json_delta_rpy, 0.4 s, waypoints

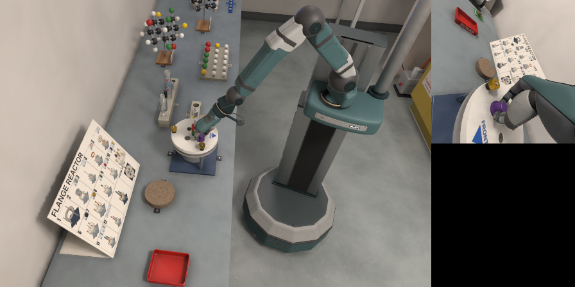R 389 -465 164, -12 -25 -96, 80 -59 5, 7, tips 14 32 124, 15 63 125, 7 45 63. Base. Camera 1262 -128 1173, -64 -20 -74, -35 93 5

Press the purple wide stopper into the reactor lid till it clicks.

{"arm": {"position": {"x": 0.0, "y": 0.1, "z": 2.5}, "rotation": {"roll": 0.7, "pitch": 0.5, "yaw": 0.0}, "grip": 0.00, "thumb": {"thumb_x": 2.3, "thumb_y": 9.4, "thumb_z": -1.9}, "index": {"index_x": 2.0, "index_y": -11.4, "index_z": -2.9}, "middle": {"middle_x": 0.0, "middle_y": 0.0, "middle_z": -0.1}}}
